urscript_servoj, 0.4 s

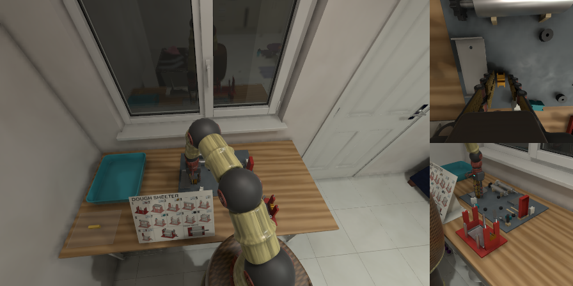R joints 1 50 29 76 1 25 22, 651 -5 39, 0 0 -100, -40 -92 0, 34. Torso joints 379. Base. Camera 53 155 1089, 60 -31 -74, -46 -89 0
servoj([0.0124, 0.8728, 0.5007, 1.3251, 0.0135, 0.4353, 0.3850])
rq_move(190)
set_torso([0.379])
set_base([0.000, 0.000, 0.0000])

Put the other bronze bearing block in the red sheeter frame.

servoj([0.0122, 0.8774, 0.5023, 1.3226, 0.0134, 0.4298, 0.3849])
